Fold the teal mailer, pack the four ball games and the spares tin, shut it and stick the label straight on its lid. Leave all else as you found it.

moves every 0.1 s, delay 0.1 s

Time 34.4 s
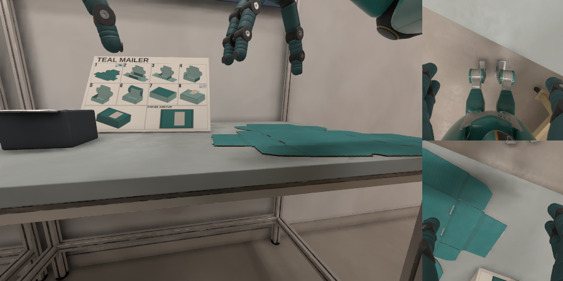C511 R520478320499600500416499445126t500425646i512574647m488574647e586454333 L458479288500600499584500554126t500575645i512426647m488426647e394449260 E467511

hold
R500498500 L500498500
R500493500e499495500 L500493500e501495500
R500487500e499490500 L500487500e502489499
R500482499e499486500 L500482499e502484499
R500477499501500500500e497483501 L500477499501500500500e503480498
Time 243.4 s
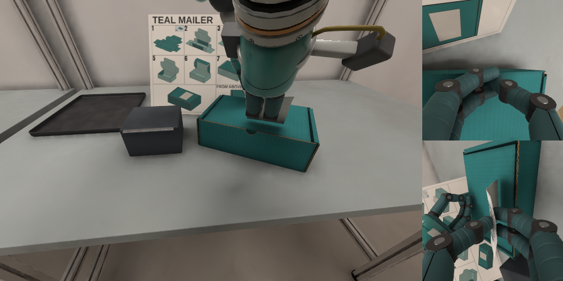C536 R519520317528569567474572436000t500494643i512506645m488507645e576463272 L533537358548587509584458465000t500504644i512499645m488502644e447467308 E516537

R515489536e507489496 L482492502
R516493539e505492497 L481492502
R516494540e504495498 L481493502
R516496537 L481495501
R510497522 L489496501
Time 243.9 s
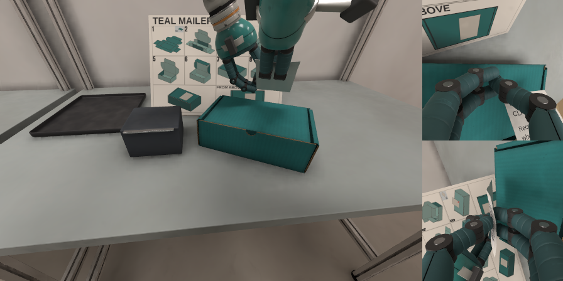C536 R527514336528570566474572435000t500494643i512506645m488507645e580458270 L523532359548587509584458465000t500504644i512499645m488502644e438463309 E516537

R503500507 L496499501
R500501500
hold
hold
hold
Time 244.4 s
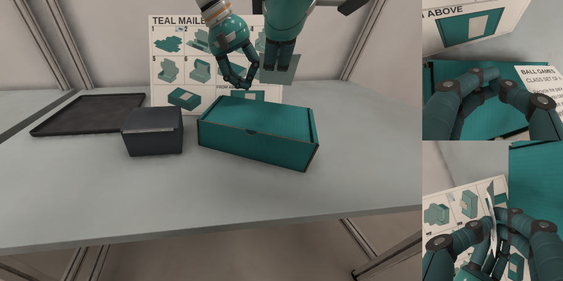C536 R530513342528569566474572436000t500494643i512506645m488507645e580457270 L520531359548588509584458465000t500504644i512499645m488502644e435462309 E516537

R499502499 L500502500
L500503500
hold
hold
hold
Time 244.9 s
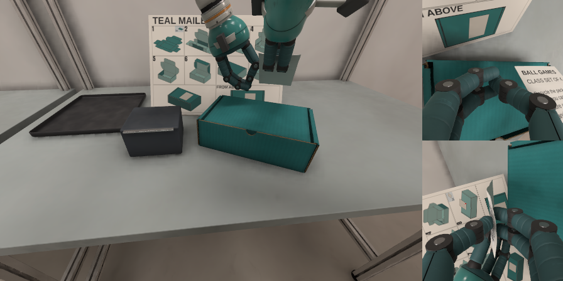C536 R530513342528569566474572436000t500494643i512506645m488507645e580458270 L520531359548588508584458465000t500504644i512499645m488502644e435462309 E516537

R500509499500500501500
R501517499i500492496m500492496
R501521499
R500520498
R498519493
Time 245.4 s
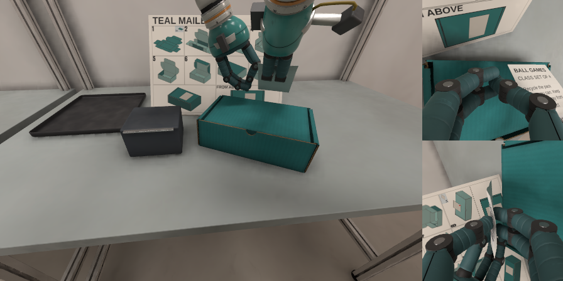C536 R530518342527570566473572436000t500493643i512506645m488507645e580461270 L520532359548588508584458465000t500504644i512499645m488502644e435462309 E516537

R495518488 L500500499
R494520486 L501499497
R495521487 L502498494
R496521489 L503497492
R497520491e497509500 L503497491
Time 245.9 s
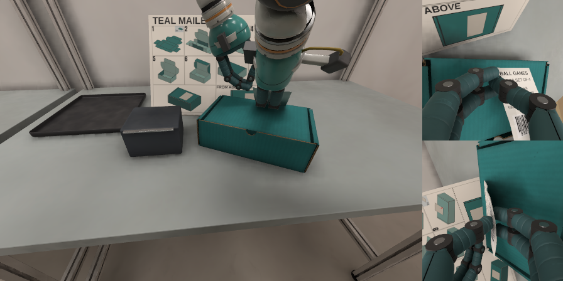C536 R528529336527570567474572436000t500493643i512506645m488507645e579468270 L521531358548588508584458465000t500504644i512499645m488502644e435461309 E516537

R498513494 L502498494
hold
R500501500
hold
hold
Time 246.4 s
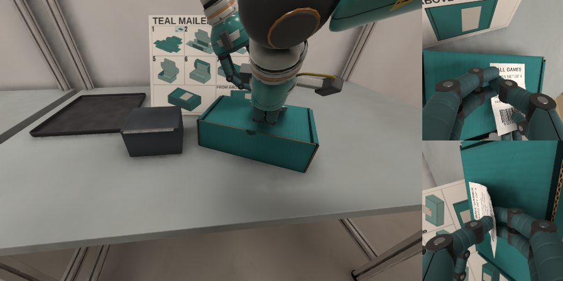C536 R527534333527570567473572436000t500493643i512506645m488507645e578470270 L522530355548588508584458465000t500504644i512499645m488502644e434460309 E516537

hold
L500499500
R500499501
L500499500
hold
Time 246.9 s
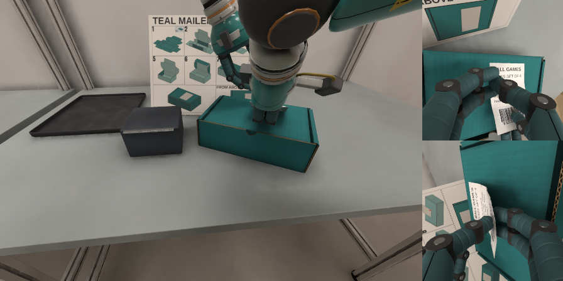C536 R527534334527570567473572436000t500493643i512506645m488507645e578470270 L522530355548588508584458465000t500504644i512499645m488502644e434460309 E516537

hold
L513506497
L525512495
R501500500 L529516493
L525516495500499500500
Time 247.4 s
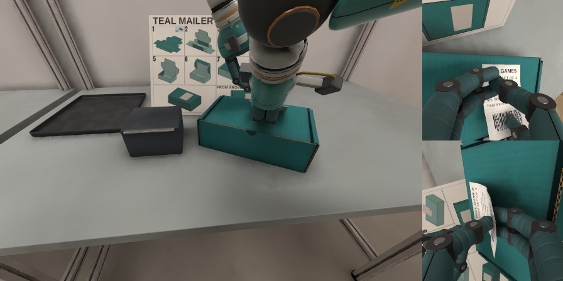C536 R527534334527570566473572436000t500493643i512506645m488507645e578470270 L527532354548588508584458465000t500504644i512499645m488502644e439462309 E516537

L515518496
Rt500506498 L506519498
L501513500
hold
hold
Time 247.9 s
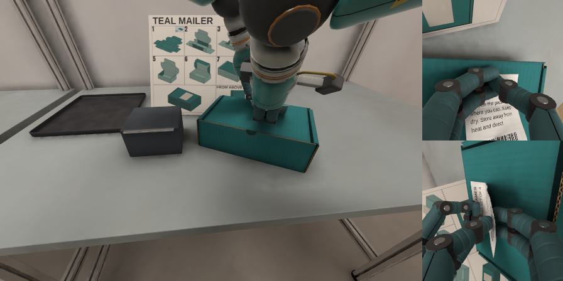C536 R527534334527570567473572436000t500493644i512506645m488506645e578470270 L534540353548588509584458466000t500504644i512499645m488503643e446467308 E516537

hold
L500505500
L500507500
L500507499
L500508499
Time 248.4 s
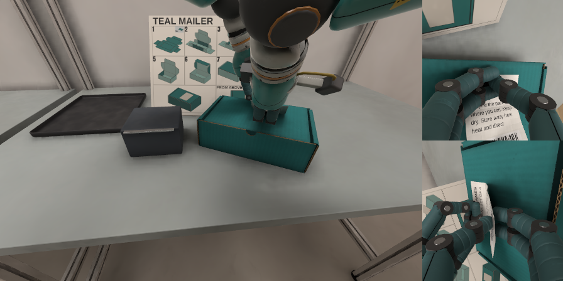C536 R527534334527570567473572436000t500493644i512506645m488506645e579470270 L534541353548587509584457466000t500504644i512499645m488503643e446468308 E516537

L500509499
hold
L500510499
Rt500508497m500493497
hold
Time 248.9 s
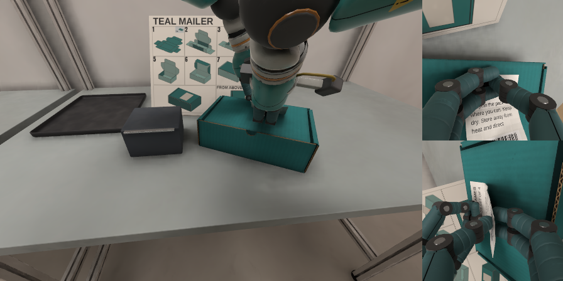C536 R527534334527570566473572436000t500493644i512506645m488506645e579471271 L534541353548587509584457466000t500504644i512499645m488504642e446468308 E516537

hold
Rt500504498i500496498m500496498
Rt500499500i500499500m500499500
Rt500498500i500501500m500501500
Rt500497500i500503500m500503500
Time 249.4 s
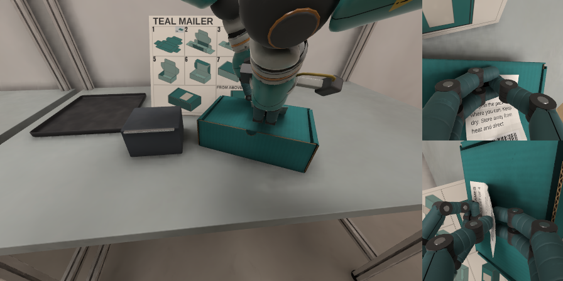C536 R527534334527570566473572436000t500492644i512507645m488507645e579470271 L534541353548587509584457466000t500504644i512499645m488504642e446468308 E516537

Rt500496500i500504500m500504500
Rt500493500i500508500m500507500
Rt500493501i500509501m500507501
Ri500509501
Rt500497501i500507501m500504501
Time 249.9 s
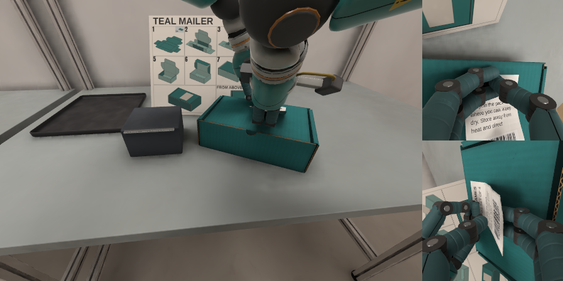C536 R527534334527570567473572436014t500485645i512515646m488515646e579470271 L534541353548587509584457466000t500504644i512499645m488504642e446468308 E516537

Ri500505500
R500500500i500504500
Rt500499500i500501500m500501500
Ri500498500
Ri500497500
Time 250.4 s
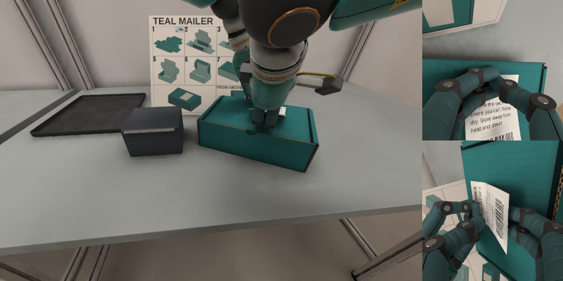C536 R527534334527569567473572436020t500483645i512520647m488518647e578470271 L534541353548587509584457466000t500504644i512499645m488504642e446468308 E516537

Ri500497500
R500500498m500499500
R498500494
R497501491m500498500
R496501491
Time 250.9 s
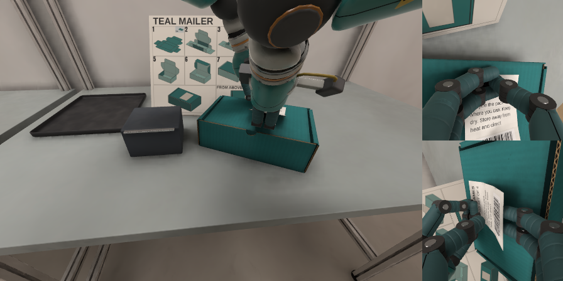C536 R526534332527570567474572436019t500482645i512517647m488518647e579470271 L534541353548587509584457466000t500504644i512499645m488504642e446468308 E516537

R496501490
R496501490
R496501490
R496501490
R496501490
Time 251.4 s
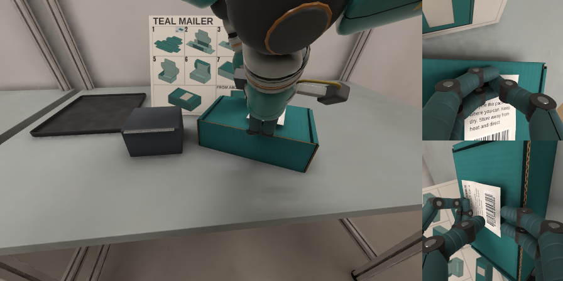C536 R524534326527569567473572436018t500482645i512517647m488517647e578471271 L534541353548587509584457466000t500504644i512499645m488504642e446468308 E516537

R496501490
R496501490
R496502490
R497501493
R499501497
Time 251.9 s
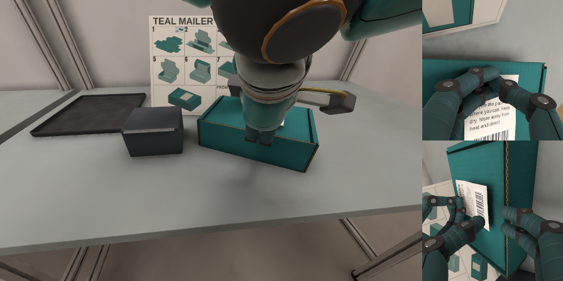C536 R521535320527569567473572436018t500482645i512517647m488517647e577473271 L534541353548587509584457466000t500504644i512499645m488504642e446468308 E516537

hold
hold
hold
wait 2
R501501502
hold
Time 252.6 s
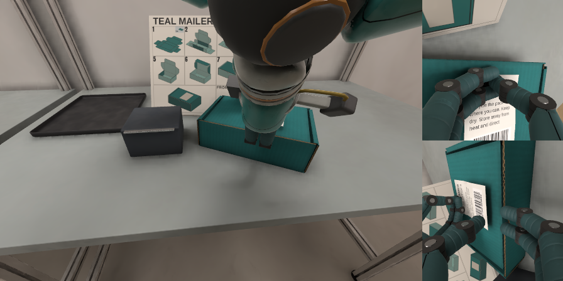C536 R521535319527570567473572436018t500482645i512517647m488517647e577473271 L534541353548587509584457466000t500504644i512499645m488504642e446468308 E516537

hold
hold
R497505493
R494510486e493505502
R492515484e491507502 L500511499
R493517487e489504503
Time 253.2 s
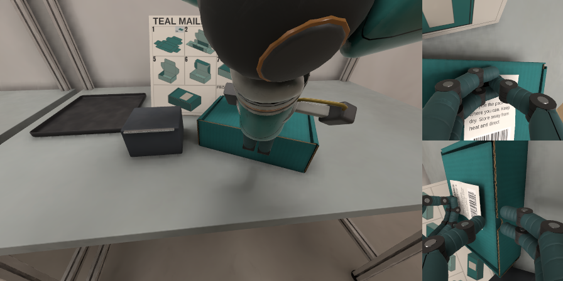C536 R520537316527570566473572436018t500482645i512517647m488517647e576474271 L534541353548587509584457466000t500504644i512499645m488504642e446468308 E516537

R497523492e489503503
R501527500e492507502
R503524507499500500500
R505516511
R504507509
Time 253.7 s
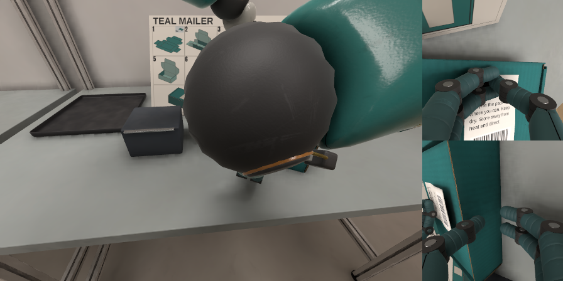C536 R518548314527570566474572436018t500482645i512517647m488517647e572477272 L534540353548587509584457466000t500504644i512499645m488504642e446468308 E516537

L500510499
R501501501
hold
L500510498
L497509493
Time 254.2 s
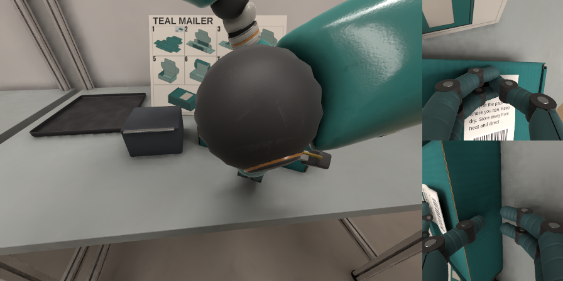C536 R519550316527570566474572436018t500482645i512517647m488517647e572478272 L534540353548587509584457466000t500504644i512499645m488504642e446468308 E516537

L495509486
Rt500499501 L493508482
L492508481
L492507481
Rt500498501 L492508481
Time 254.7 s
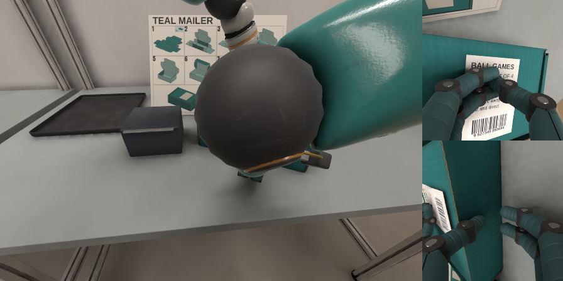C536 R519550315527570566474572435017t500483645i512517647m488517647e572478272 L532540347548587509584457466000t500504644i512499645m488504642e441464309 E516537

L492508481
L491507481
Rt500497501 L491507482
L492507482
L492507482
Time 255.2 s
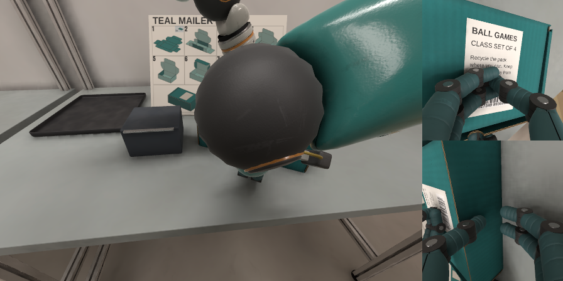C536 R519550315527570566474572435017t500483645i512517647m488517647e572478272 L528541338548587509584457466000t500504644i512499645m488504643e435460309 E516537

Rt500496501 L492507483
L494507489
L497507494
Rt500496501
hold
R501499499t500491501i500503500m500504500 L498504498t500488493i500509495m500504498
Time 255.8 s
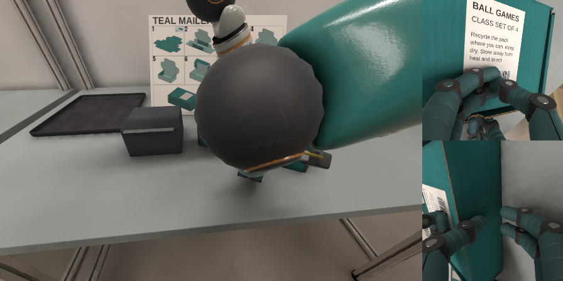C536 R519550315527570566474572435017t500483645i512517647m488517647e572478272 L526541333548587509584457466000t500504644i512499645m488504643e433457309 E516537

R508489488t500482500i500511500m500511500 L496487498t500496497i500501498m500496501
R518478477t500481500 L493470500t500512501i500485501m500483503
R527473475t500485499 L485464506t500523502i500478501m500478502
R534475479t500499500 L475474510m500473503
R537477484t500506500e537476484 L468482513t500516501i500483501
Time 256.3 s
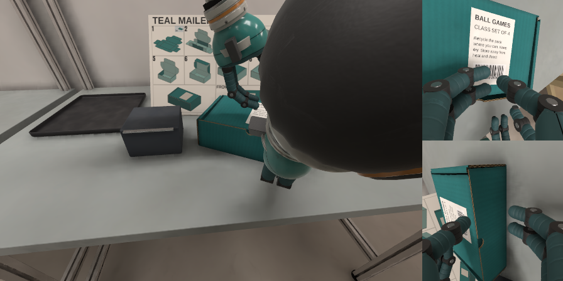C536 R528540307527570567473572436047t500463645i512527647m488527647e580473270 L521530334548588509584458466015t500518645i512485646m488487645e428452308 E516537

R538477487e536474480 L466485514m500489501
R539477488e537474476 L465485514t500503500
R540477487t500502500e538474471 L466485513
R540477487e537475467 L466487513
R537478488e533477465 L468486513
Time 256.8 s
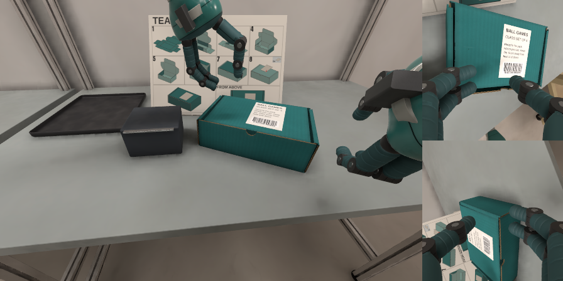C536 R549527299527570566474572435041t500470646i512528647m488528647e601459257 L503521342548587509584458466039t500529645i512472647m488473647e412448304 E516537

R522487492e519486477 L479492509
R508496497
hold
hold
hold
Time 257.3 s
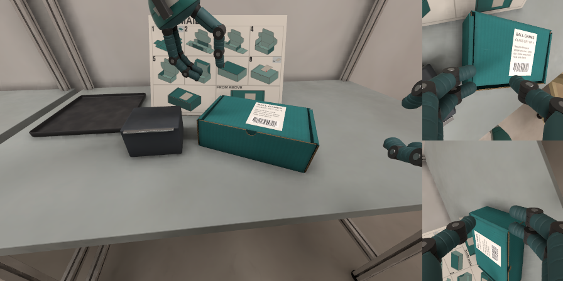C536 R558522297527570566474572435040t500471646i512528647m488528647e610453247 L496518345548587508584457466039t500529645i512472647m488472647e405447302 E516537

L500500499
hold
R499501500
hold
R500500499
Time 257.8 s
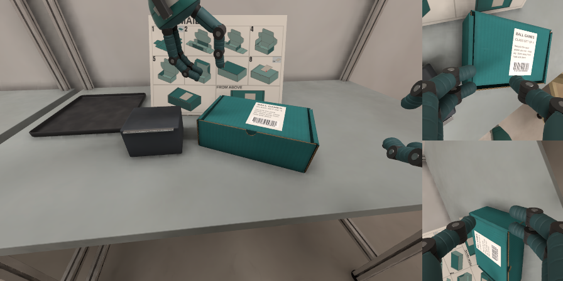C536 R557522297527570566474572435040t500471646i512528647m488528647e610453247 L496518344548588508584458466039t500529645i512472647m488472647e405447302 E516537

hold
R500500500
hold
hold
hold
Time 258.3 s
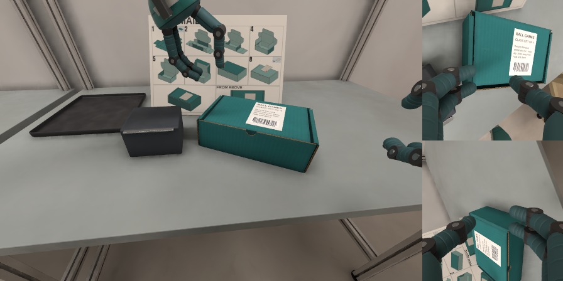C536 R557522297527570566474572435040t500471646i512528647m488528647e610453247 L496518345548588508584458466039t500529645i512472647m488472647e405447302 E516537

hold
hold
hold
hold
hold
